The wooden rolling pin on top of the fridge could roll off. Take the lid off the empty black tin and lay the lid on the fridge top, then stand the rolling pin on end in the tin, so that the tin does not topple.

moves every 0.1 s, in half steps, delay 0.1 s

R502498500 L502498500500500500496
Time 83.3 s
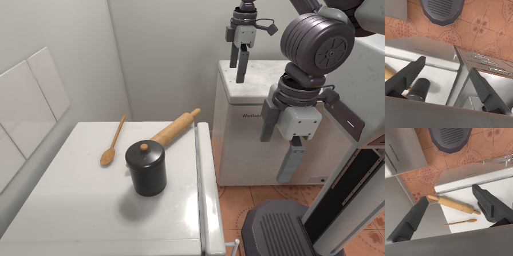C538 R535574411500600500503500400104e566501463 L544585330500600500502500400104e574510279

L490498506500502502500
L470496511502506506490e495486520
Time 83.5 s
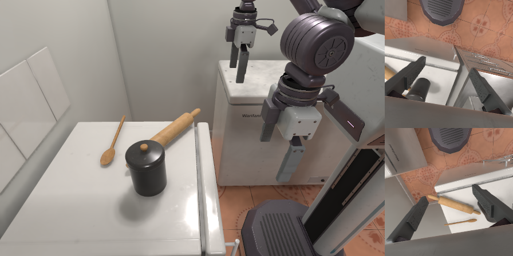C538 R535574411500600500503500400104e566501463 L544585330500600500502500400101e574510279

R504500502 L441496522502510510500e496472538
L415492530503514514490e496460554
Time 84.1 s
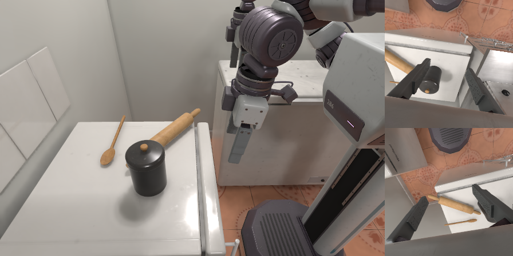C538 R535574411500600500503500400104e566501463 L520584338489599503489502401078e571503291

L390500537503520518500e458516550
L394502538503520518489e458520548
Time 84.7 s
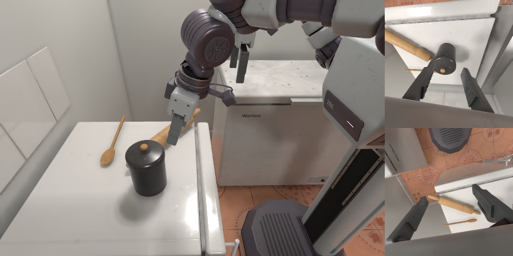C538 R535574411500600500503500400104e566501463 L488585349473596511470502405055e560508305

L413538532503518518500
L433544527503514514500
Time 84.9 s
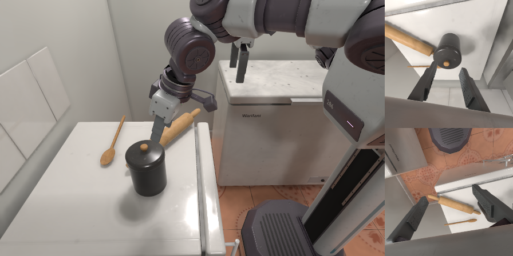C538 R535574411500600500503500400104e566501463 L478589352469594513463501407049e556512309

L455540520504510510500
L476530511502506508500
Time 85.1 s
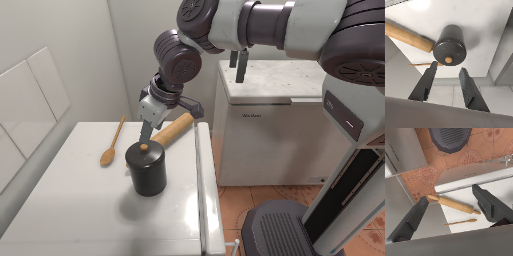C538 R535574411500600500503500400104e566501463 L472593355466593516459500409049e552516312

L492514506502504506500
hold
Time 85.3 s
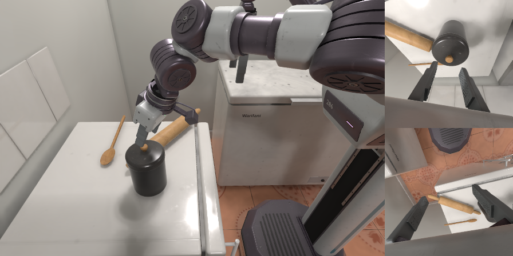C538 R535574411500600500503500400104e567501463 L469596356464592517457500410049e550520312

hold
L504500500
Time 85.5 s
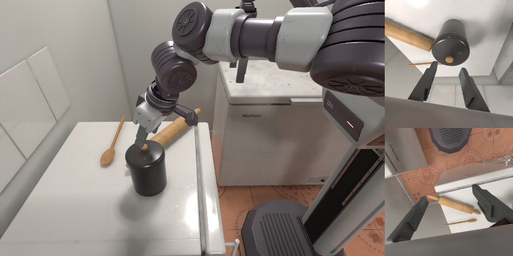C538 R535574411500600500503500400104e567501463 L470596356463591518457500410049e550520312

R502500500
hold
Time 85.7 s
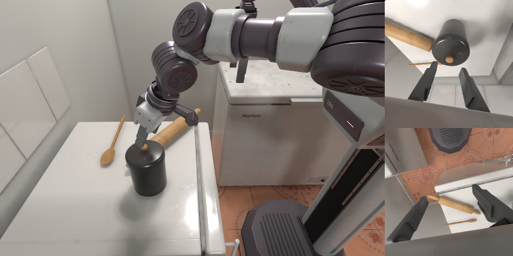C538 R535574411500600500503500400104e566501463 L470596356463591518457500410049e550520312

hold
L504498498
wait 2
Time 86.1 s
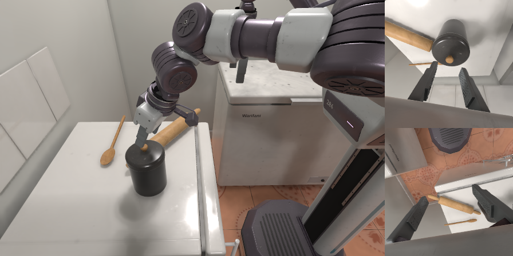C538 R535574411500600500503500400104e566501463 L470596356463591518457500410049e550520312

L504500500500500500497
L496516504
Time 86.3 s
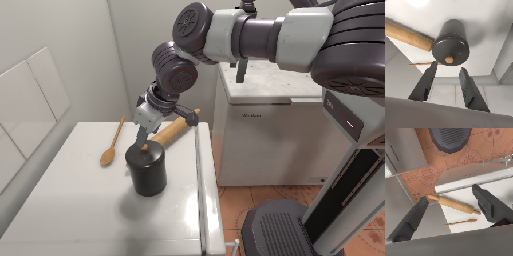C538 R535574411500600500503500400104e566501463 L470596356463591518457500410049e550520312

L488536507500500500495
L482552509
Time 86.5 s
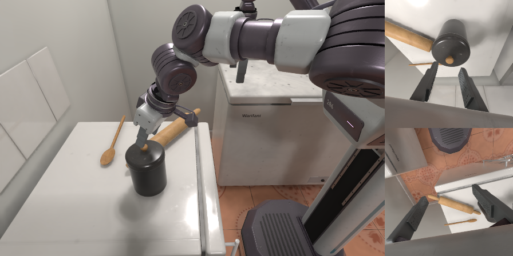C538 R535574411500600500503500400104e566501463 L469598356463591518457500410044e550521312

L482552509500500500495
L488538507
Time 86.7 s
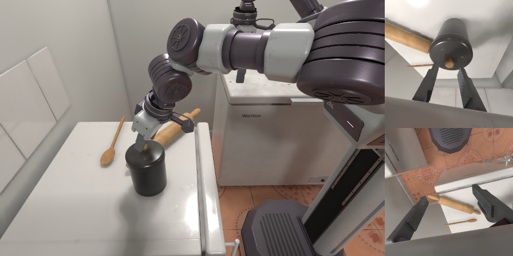C538 R535574411500600500503500400104e566501463 L467603357463591518457500410041e547524314

L494522504500500500462
L498508500
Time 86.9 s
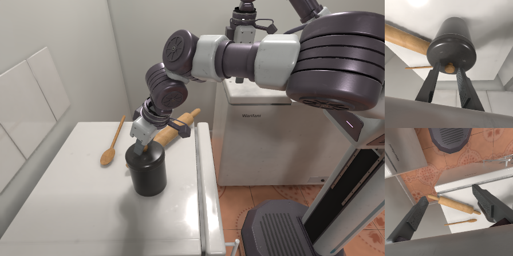C538 R535574411500600500503500400104e566501463 L465607358464591518457500410036e546527315

L502504500
hold
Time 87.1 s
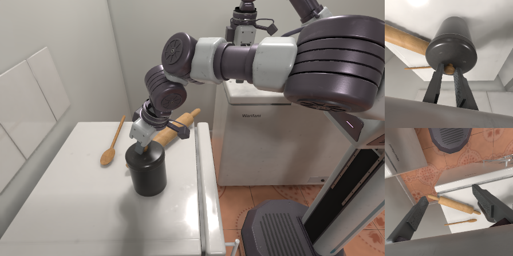C538 R535574411500600500503500400104e566501463 L465608358464592518457500410021e545528316

hold
hold
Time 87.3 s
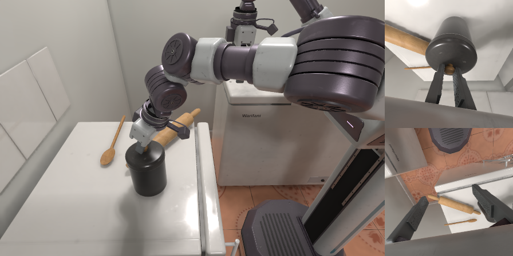C538 R535574411500600500503500400104e566501463 L465608358464591518457500410020e545529316

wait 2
L502492500
L502484500
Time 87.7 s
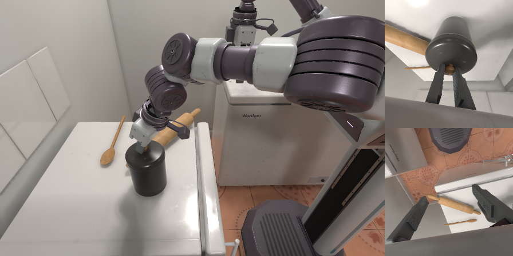C538 R535574411500600500503500400104e566501463 L465608358464591518457500410020e545529316

L502472500
L504466500e505482512
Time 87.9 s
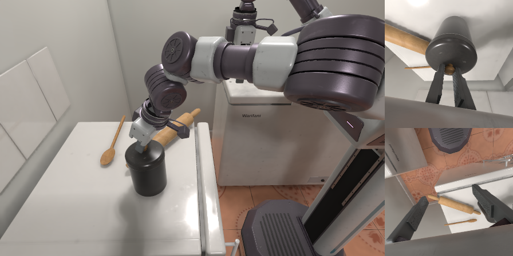C538 R535574411500600500503500400104e566501463 L465607358464591518457500410020e545528316

L504470500
L504478498
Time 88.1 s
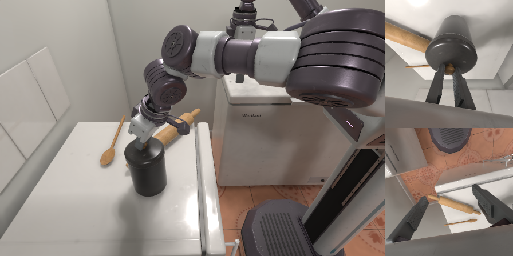C538 R535574411500600500503500400104e566501463 L465604358464592518457500410020e546526316

hold
hold
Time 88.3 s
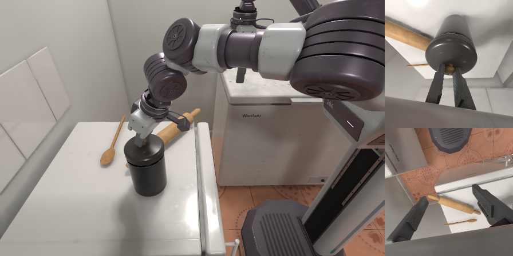C538 R535574411500600500503500400104e566501463 L465602359464591518457500410020e547525317

hold
L502498500
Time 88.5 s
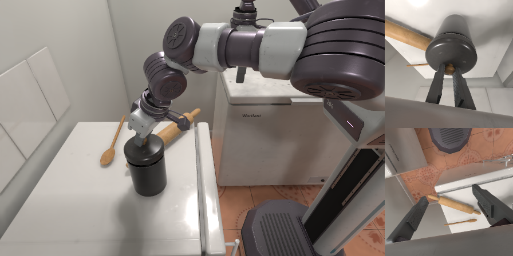C538 R535574411500600500503500400104e566501463 L465602358464591518457500410020e547524317

hold
hold
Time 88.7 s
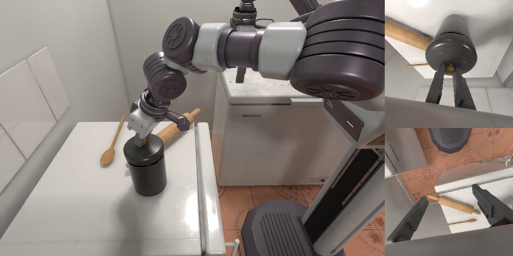C538 R535574411500600500503500400104e566501463 L465602358464591518457500410020e547524317

L508486488500504500500
L515474475500508500500
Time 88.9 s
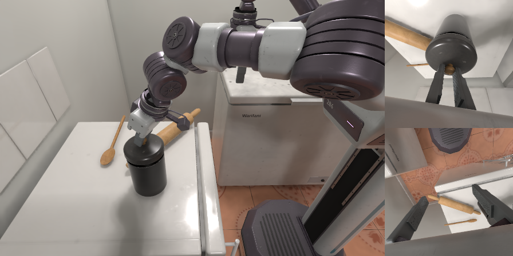C538 R535574411500600500503500400104e566501463 L465601358464592518456500410020e547524316

L526470445500516500500
L541482424500524500500
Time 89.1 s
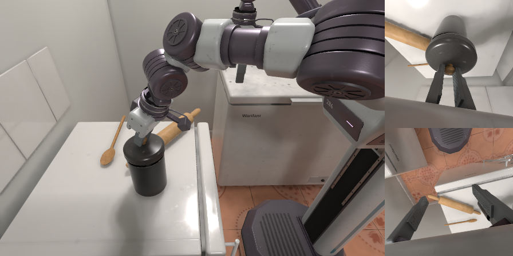C538 R535574411500600500503500400104e566501463 L466599356464591519454500411020e548523315

L548500404500530500500e528504399
L548518402500532500500
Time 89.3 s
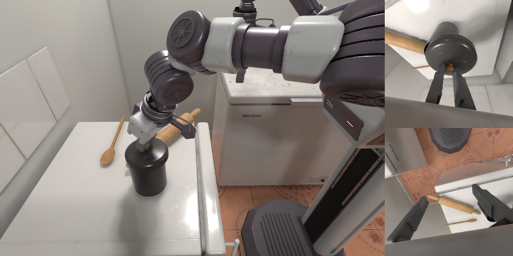C538 R535574411500600500503500400104e566501463 L471598345466591523444500417020e552521301

L544544410500532498500
L539568428500528498500e513550426
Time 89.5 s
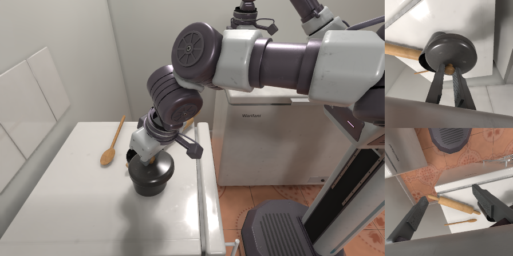C538 R535574411500600500503500400104e566501463 L475600338468591525437500422020e554522296

L530590447500524500500
L521602465500520500500
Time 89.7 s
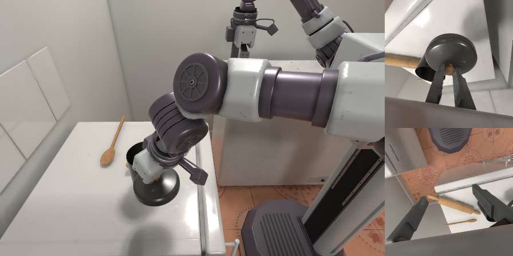C538 R535574411500600500503500400104e566501463 L478607331471592528430500428020e556526288

L515606479500514500500e485576475
L508604488500510500500
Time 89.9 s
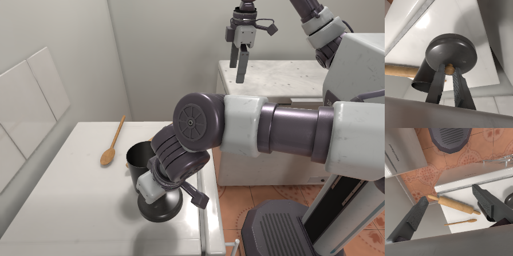C538 R535574411500600500503500400104e566501463 L480620327474592531425501434020e555536282

L506588494500506502500
L504570498
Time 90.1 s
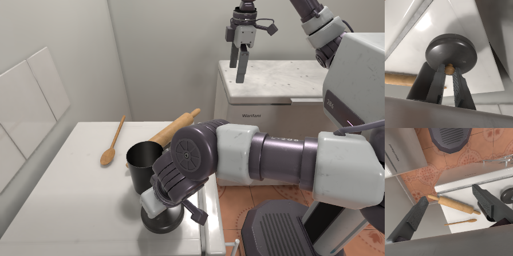C538 R535574411500600500503500400104e566501463 L480630326475592531423501436020e554543281

L504546502
L504530502
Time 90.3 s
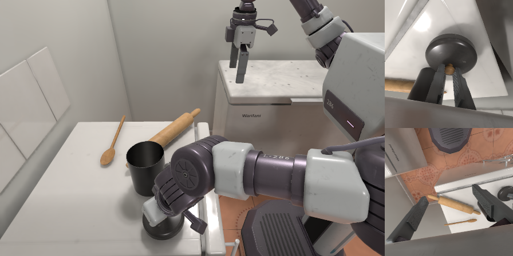C538 R535574411500600500503500400104e566501463 L480635326474591531423500436020e554544281

L502516502500500500500
L502510500
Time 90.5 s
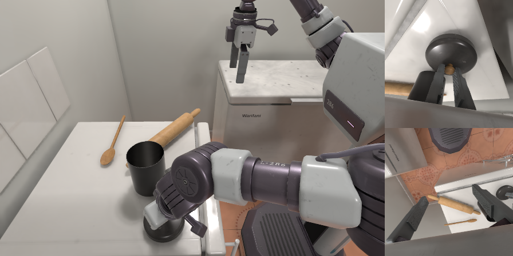C538 R535574411500600500503500400104e566501463 L481637326474591531423500436020e553547281

L502504500
hold
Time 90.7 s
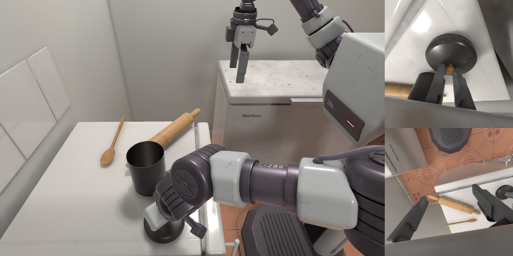C538 R535574411500600500503500400104e566501463 L480638326474591532423500436020e553548281

hold
L502500502500500500513
hold
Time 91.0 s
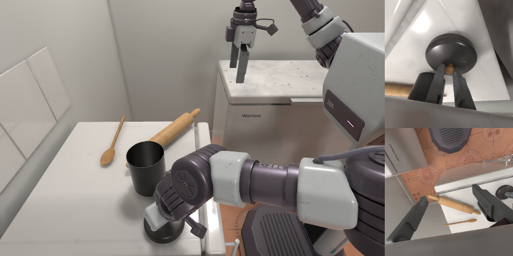C538 R535574411500600500503500400104e566501463 L480638326474591532423500436020e553548281

hold
L502498500
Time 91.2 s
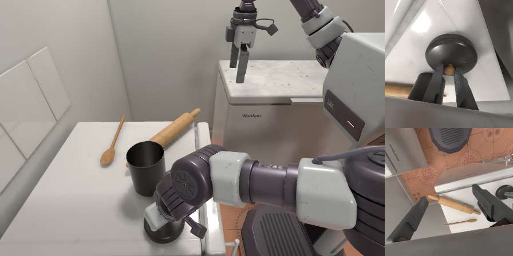C538 R535574411500600500503500400104e566501463 L480639326474591532423500436033e553548281

hold
hold
hold
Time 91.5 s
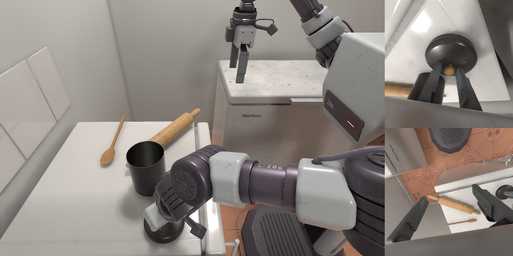C538 R535574411500600500503500400104e566501463 L480639326474591532423500436033e553548281

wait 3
L502498502
L502496504
hold
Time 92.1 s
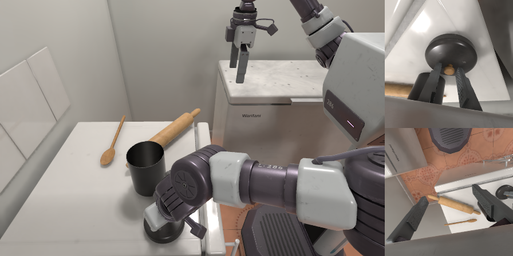C538 R535574411500600500503500400104e566501463 L480639326474591532423500436033e553548281

L502498502
hold
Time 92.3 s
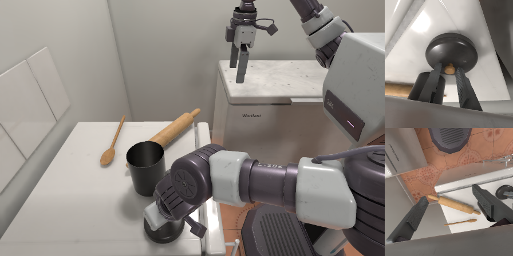C538 R535574411500600500503500400104e566501463 L480638327474591532423500436033e553548281

hold
R486510503500494502500e496502494 L506478498500500500504
R466524505498484504496e496500490 L510454492500500500510
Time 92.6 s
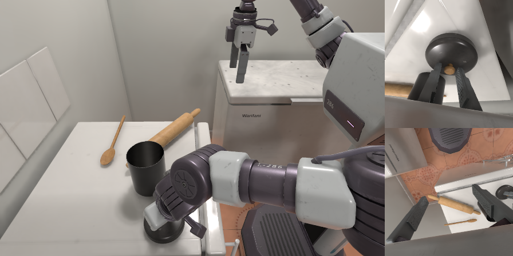C538 R535574411500600500504500400104e566501463 L481638327475591532423500436033e553547281

R440542505498474504500e491500482 L523424487
R422552507496468506496e477512479 L537412482500500500508
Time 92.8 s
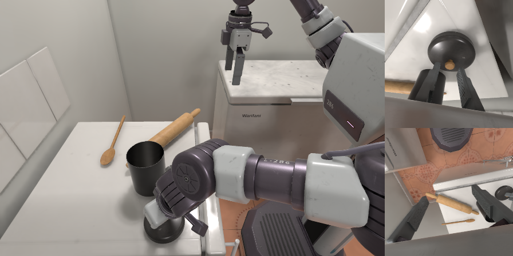C538 R531577411499600499509499400100e566501462 L481633326474591532423500436042e554546280

R410560508496464508500 L557412476
R408562508496462508497 L575426473
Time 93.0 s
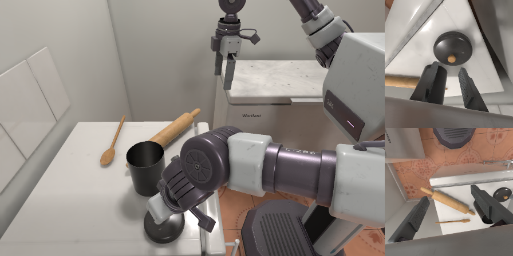C538 R520584412497600498524498403097e563503460 L487622323474591532423500436046e560538274

R412562506496464508500 L589442474e564464447
R414564506496464508497 L597452474
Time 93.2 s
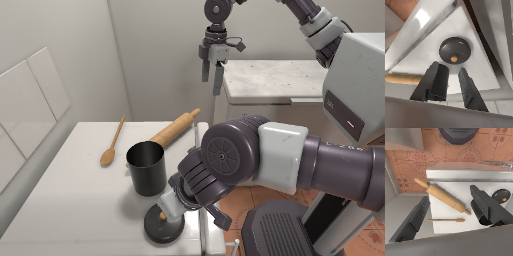C538 R511590412496600496536497407095e558507458 L495616320474591531423500436046e567535268

R416566504496462510500 L603462474
R416570504498462510497 L605470474
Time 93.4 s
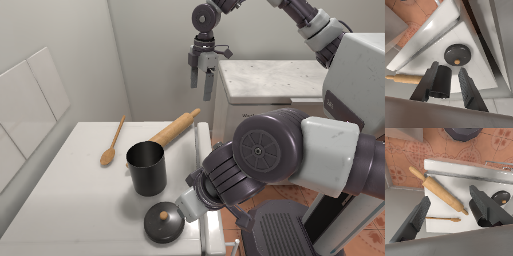C538 R503596413494600494547497412092e554511457 L504613318474591531423500436046e575533262

R418574503498462510500 L599476476
R422576503496462508497 L587482480
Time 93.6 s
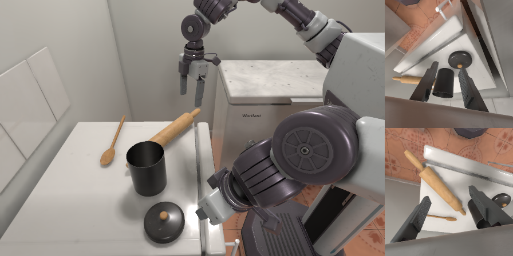C538 R497602413493599493555498417089e552514455 L512611316474591531423500436046e579533259

R428580501496464508500e455578480 L565488487e543500476
R436582499496464508500e457584480 L542492492
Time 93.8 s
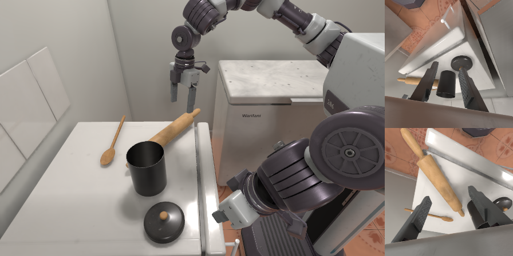C538 R487611413492599490568498427086e546523452 L521609313474591532423500436046e588534253

R452580498496470508500
R466570497498474506500 L508498500
